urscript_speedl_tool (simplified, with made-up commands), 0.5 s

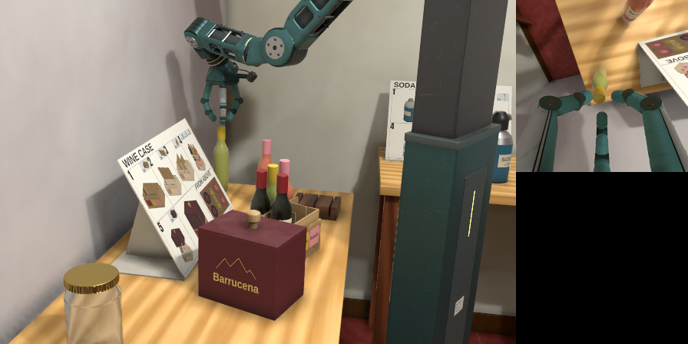R -93 319 1621, 0 100 0, -81 0 -59, 34, tips 0 -25 152, 22 13 152, -22 13 152. Base. Camera 537, 1 28 96, 100 -2 0

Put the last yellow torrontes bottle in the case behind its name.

speedl(in_tool([-0.019, -0.005, 0.004, 0.00, 0.01, 0.24]), a=5)
rq_move(196)
set_thumb([0.000, 0.000, 0.000])
set_index([0.000, 0.000, 0.000])
set_middle([0.000, 0.000, 0.000])
set_base([0.000, 0.000, 0.000])
